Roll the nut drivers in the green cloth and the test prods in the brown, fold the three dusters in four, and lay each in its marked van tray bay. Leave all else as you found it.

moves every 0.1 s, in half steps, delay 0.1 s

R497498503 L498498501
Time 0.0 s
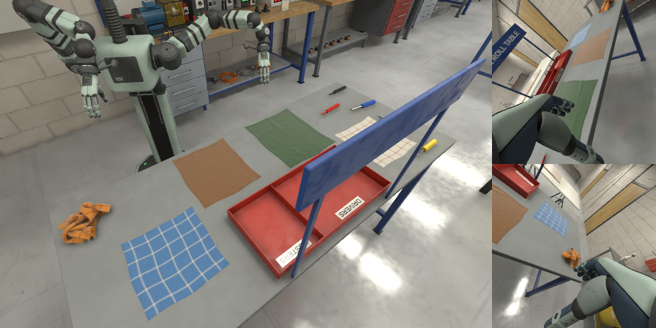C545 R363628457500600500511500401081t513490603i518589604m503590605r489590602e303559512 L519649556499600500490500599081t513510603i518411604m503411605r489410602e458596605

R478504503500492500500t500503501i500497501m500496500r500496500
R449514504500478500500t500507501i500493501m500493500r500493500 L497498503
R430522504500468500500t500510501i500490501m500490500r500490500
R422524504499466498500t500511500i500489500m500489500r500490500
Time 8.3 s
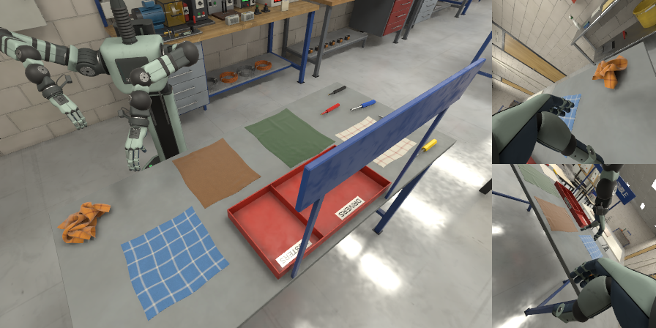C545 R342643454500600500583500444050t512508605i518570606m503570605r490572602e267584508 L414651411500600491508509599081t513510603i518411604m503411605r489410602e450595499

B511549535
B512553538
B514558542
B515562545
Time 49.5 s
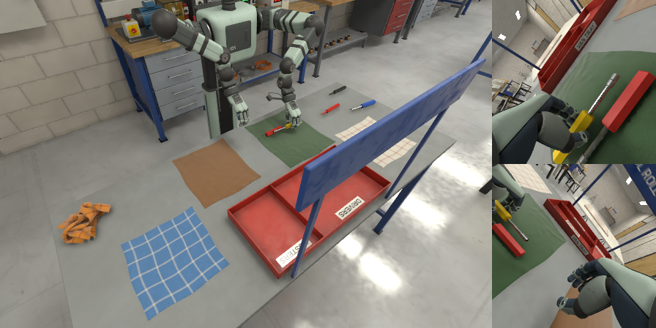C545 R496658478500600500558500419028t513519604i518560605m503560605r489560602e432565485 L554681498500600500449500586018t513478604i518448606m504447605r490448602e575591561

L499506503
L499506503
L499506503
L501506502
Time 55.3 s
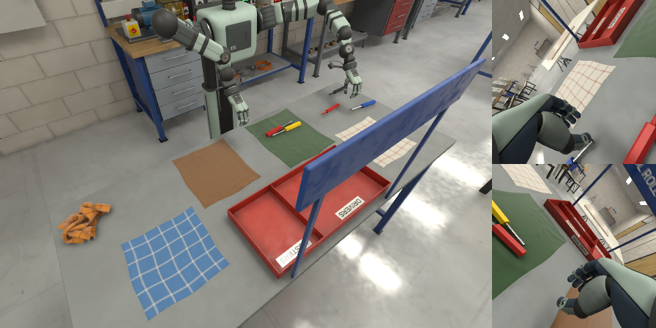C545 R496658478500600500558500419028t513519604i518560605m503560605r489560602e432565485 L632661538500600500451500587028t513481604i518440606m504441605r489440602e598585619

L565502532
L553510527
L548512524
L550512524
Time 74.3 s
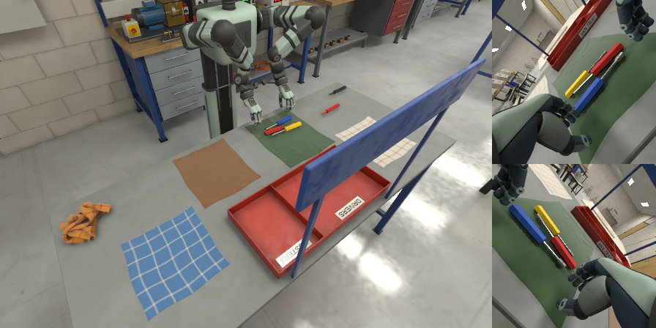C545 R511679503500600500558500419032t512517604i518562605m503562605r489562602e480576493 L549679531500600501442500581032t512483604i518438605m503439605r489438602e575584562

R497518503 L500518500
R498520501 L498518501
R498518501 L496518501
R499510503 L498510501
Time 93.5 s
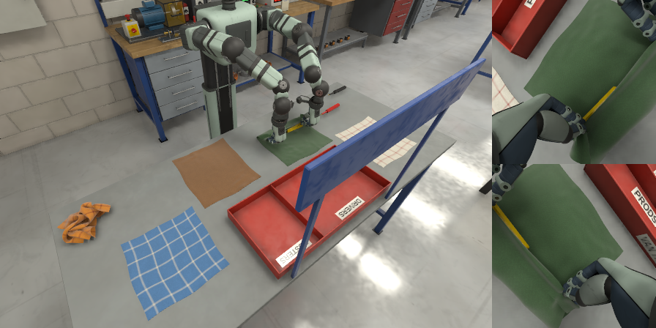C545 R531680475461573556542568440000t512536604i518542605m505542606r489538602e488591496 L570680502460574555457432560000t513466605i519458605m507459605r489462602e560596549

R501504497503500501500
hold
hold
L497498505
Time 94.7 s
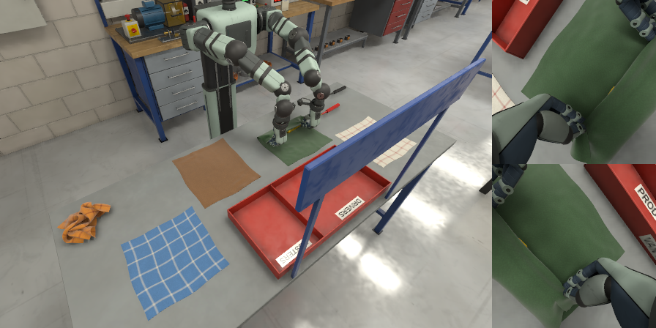C545 R532682474460572557542570441001t512534603i518547605m504548605r489549603e490594498 L570681501460572556458431559002t513467604i519453606m504453604r489452603e557600548

Rt501484501i500514499m500511500 Lt500515501i498486499m499488501r501493499
Rt500493501i500506500m500506500r501504499 Lt500506500i499494499m499494500r501495499
Rt500499500i500501500 Li500499500
Lr500497500
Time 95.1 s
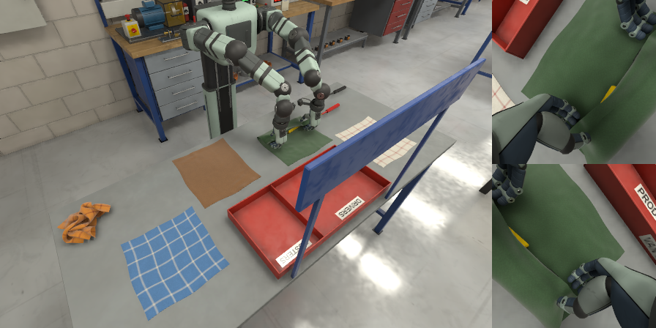C545 R532682474460572557542570441026t513519605i518559605m504558605r490558602e490594498 L570682501460572556458431559026t513480604i517441605m503442605r490443602e557600548

hold
Li500501500
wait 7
R496498506 L498496507
hold
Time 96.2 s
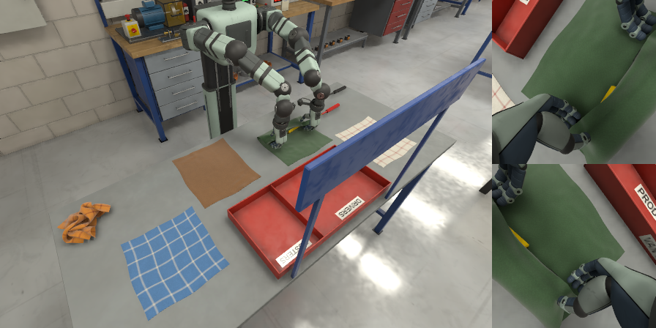C545 R532682474460572557542570442025t513521604i518558605m504558605r490559602e490594497 L570681501460572556458431559025t513480604i518442605m503442605r490442602e557599548

hold
hold
R501490496497498499500 L500492500499500498500
R507484489495498497500 L504486494497498497500e485514492
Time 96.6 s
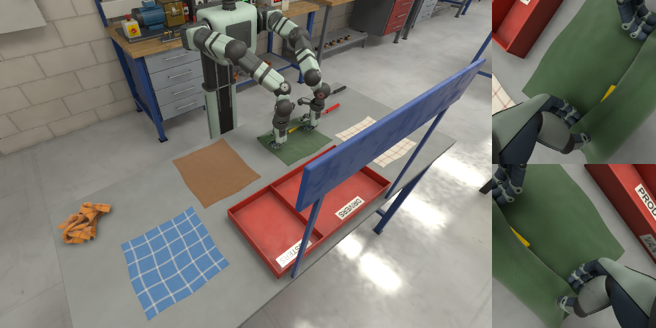C545 R532681474460572557542570441025t513521604i518558605m504558605r490559602e490594497 L570681501460572556458431559025t513480604i518442605m503442605r490442602e558599548

R511480488 L508484491e483514493
R507482489495500497500 L508486493497500497500
R502478493487500492500 L506480498489500491500
R497474499481500487500 L501472502481500487500e559442531
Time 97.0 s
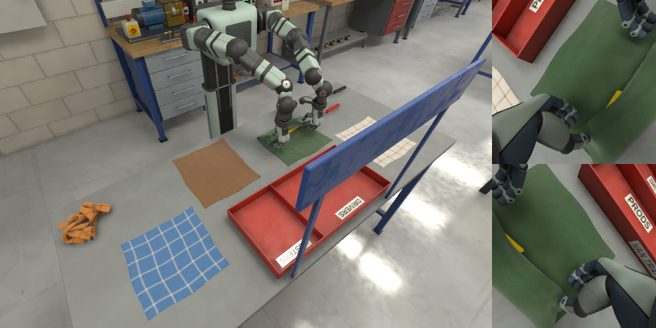C545 R534678471461575553544566439025t513521604i518558605m504558605r490559602e491593498 L572678499462575554456434561025t513480604i518442605m503442605r490442602e555600547

R497468503478500484500 L497464505478500484500e566440542
R496468506477500482500e453460473 L496468506475500483500e558452542
R491476511475500483500e452468474 L491476511475500483500e550466543
R485484519475500483500 L485484519475500483500
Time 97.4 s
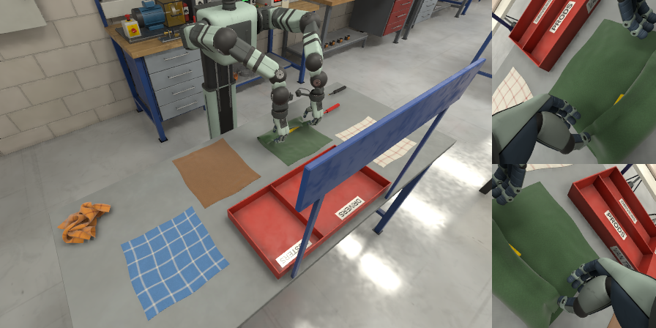C545 R534672471472589537552546428025t513521604i518558605m504558605r490559602e478580491 L572672499473588538448453572025t513480604i518442605m503442605r490442602e572585558

R484486522475500483500 L482484523475500483500
R485486524475500483500 L483484525475500483500
R483486525475498483500 L483486525475500483500
R484486522477498482500 L484488522476500485500
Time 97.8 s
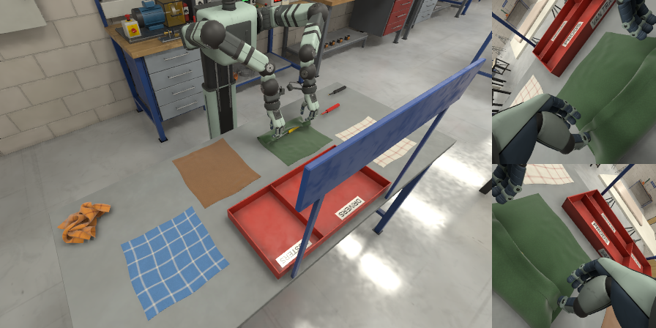C545 R531669475483596522556528422025t513521604i518558605m504558605r490559602e471575489 L570669502484596523444473578025t513480604i518442605m503442605r490442602e578581566

R490492514486500490500 L488492514
L496496506495500497500
R500500500500500500500
hold
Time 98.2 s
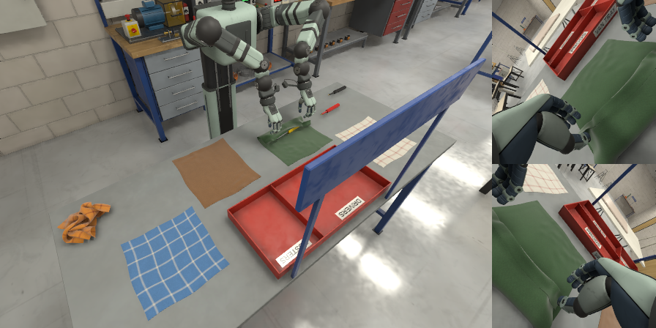C545 R530668477490599514558517420025t513521604i518558605m504558605r490559602e468572488 L568668504490599514442483580025t513480604i518442605m503442605r490442602e580579569

hold
hold
R497498503 L497498505
R496498506 L496500506 B502500500
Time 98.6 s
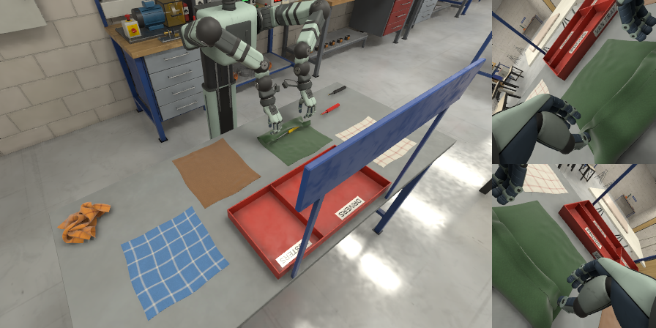C545 R530668477490598514558517420025t513521604i518558605m504558605r490559602e468572488 L568668505490599514442483580025t513480604i518442605m503442605r490442602e581579569

R494498508 L494500508 B504500500
R493500511 L491500511 B506500500
R490500514 L490500514 B508500500
R487498517 L487498517 B510500500
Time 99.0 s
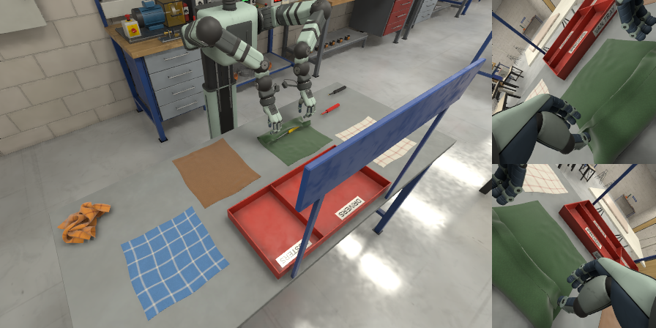C545 R530668477490598514558517420025t513521604i518558605m504558605r490559602e469571486 L568669505490599514442483580025t513480604i518442605m503442605r490442602e582578568

R485500519 L485498519 B512500500
R484500522 L484498522 B513500500
R485498524 L485498524 B514500500
R481498525 L483498525 B515500499
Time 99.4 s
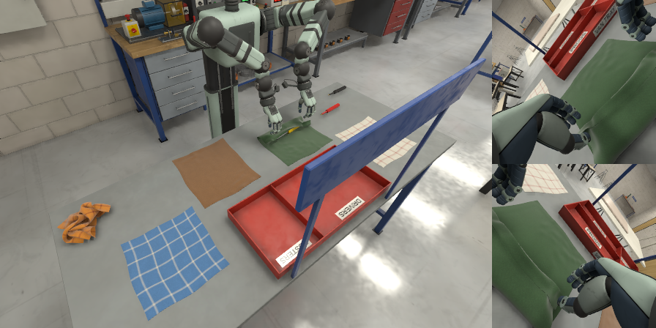C545 R530668476490598514558517420025t513521604i518558605m504558605r490559602e470570483 L568669505490599514442483580025t513480604i518442605m503442605r490442602e585578565

R480498528 L480498528 B516500499
R481500525 L479500526 B515500500
R481500527 L480500528e503504501 B516500500
R481498527e495502497 L481498527e503504501 B516500500
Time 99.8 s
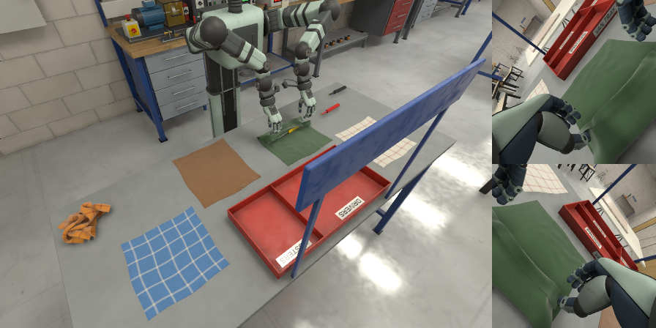C545 R530668476490598514558517420025t513521604i518558605m504558605r490559602e473569478 L568668504490599514442483580025t513480604i518442605m503442605r490442602e589576561

R481498525 L483498525 B515500500
R483500525 L482498523 B514500500
R484498522 L482498523 B513500500
R486498521 L484498522 B512500500
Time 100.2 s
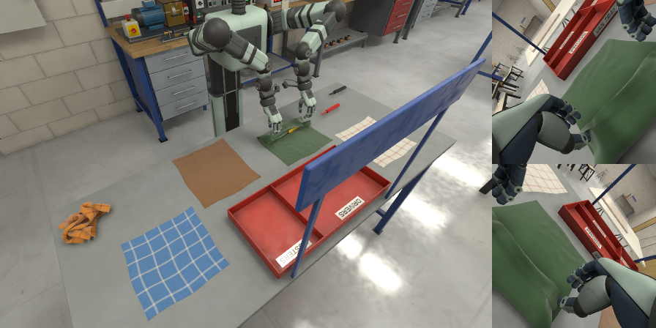C545 R530668476490598514558517420025t513521604i518558605m504558605r490559602e476568472 L568668504490599514443483580025t513480604i518442605m503442605r490442602e593576556

R487498519 L487498519 B510500500
R490498514 L490500514 B508500500
R491498511 L491500511 B506500500
R492498509 L492498509 B505500499
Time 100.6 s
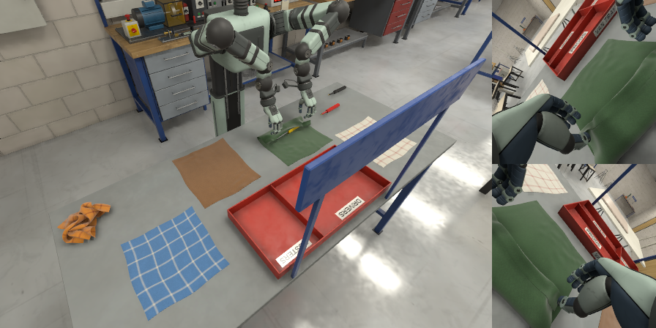C545 R530668476490598514558517420025t513521604i518558605m504558605r490559602e479567469 L568669504490599514442483580025t513480604i518442605m503442605r490442602e596575552

L496498506
R497500503
hold
hold
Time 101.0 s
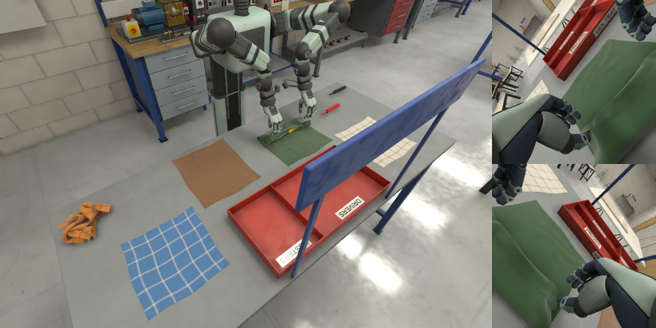C545 R530668476490598514558517420025t513521604i518558605m504558605r490559602e480567468 L568668504490599514443483580025t513480604i518442605m503442605r490442602e596575551

hold
hold
R496502508499500498500t500499500i500501500m500501500r500501500 L493502504498500501500t500502500i500498500m500498500r500497500
R495504516500500494500t500495500i500505500m500505500r500504500 L487504511494500502500t500505500i500494500m500494500r500494500
R494504521500500494500t500492500i500508500m500508500r500508500 L483504514494500502500t500509500i500491500m500491500r500491500
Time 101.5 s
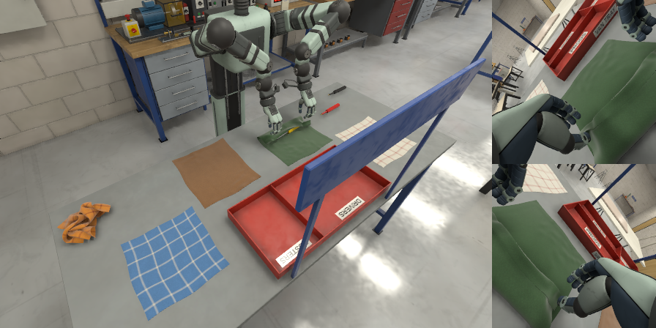C545 R529669476490599514558517420025t513521604i518558605m504558605r490559602e480567468 L568669504490599513443483580026t513480604i518442605m503441605r490441602e596575551

R494504519500502494500t500489500i500510500m500510500r500510500 L485502513494498502500t500511500i500489500m500489500r500489500
R495504518498502494500t500488500i500511500m500511500r500511500 L485504511494498502500t500512500i500489500m500489500r500489500
R495504518498500494500t500488500i500511500m500511500r500511500 L485506511494500502500t500512500i500489500m500489500r500489500
R495504518500500494500t500488500i500511500m500511500r500511500 L485504511494500502500t500512500i500489500m500489500r500489500
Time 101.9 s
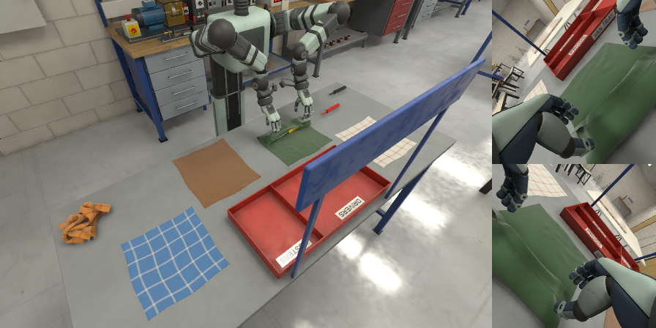C545 R528670481495599513558514420050t513508605i518571606m503571605r490571602e482568469 L564670506488599508442486581052t512493604i518428606m503428605r490428602e596576550

R494506519500500494500t500488500i500511500m500511500r500511500 L485504511494498502500t500512500i500491500m500489500r500490500
R494506519500500494500t500489499i500511499m500511500r500511500 L485504511494498500500t500511499i500489499m500489500r500489500
R495504518500502494500t500491499i500509499m500510500 L485504511494500500500t500508499i500491499m500491500r500493500
R495504518500502494500t500494499i500506499r500507500 L485504511494500502500r500494500
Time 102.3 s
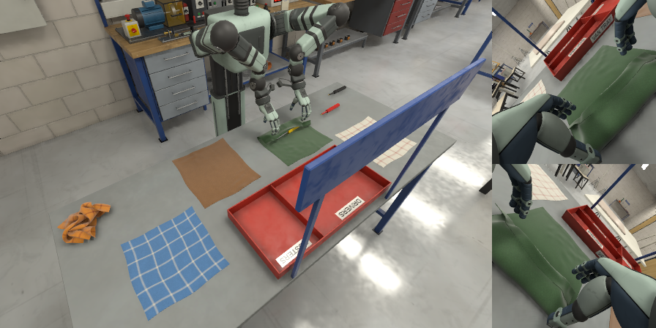C545 R528671484499599514558511420075t512495605i518583606m503583606r490583603e483569469 L561671508487599504442489581077t512506604i518416606m503416605r489416602e595577549

R495506518498500494500 L485506511496500501500
R493508517 L487508513496500501500
R492510513499500498500 L489510512
R492510513499500498500 L492510513499500498500
